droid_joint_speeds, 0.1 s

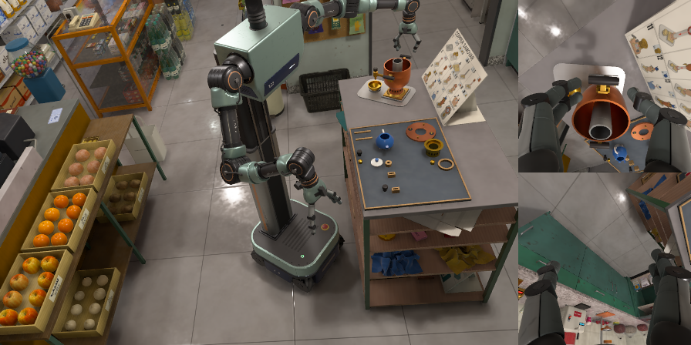R joints 14 27 110 28 -104 -81, 521 -348 1143, 29 0 -96, 0 100 0, 126, tips 0 -75 146, 12 74 147, -12 74 147. L joints -2 73 41 80 -76 135, 281 792 1084, -1 0 -100, 100 5 -1, 65, tips 0 42 145, 12 -41 147, -12 -40 146. Torso joints 945. Base. Camera 1055 -1036 2268, -54 46 -70, 77 61 -19

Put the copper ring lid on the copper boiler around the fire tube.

[0.00, 0.00, -0.01, 0.00, 0.00, 0.00, 0.00, 0.000, 0.000, 0.000, 0.000, 0.000, 0.000, 0.000, 0.000, 0.000, 0.02, -0.01, -0.01, -0.02, -0.01, 0.00, 0.43, 0.000, 0.047, 0.020, 0.000, -0.043, 0.010, 0.000, -0.046, 0.020, 0.000, 0.000, 0.000, 0.00]
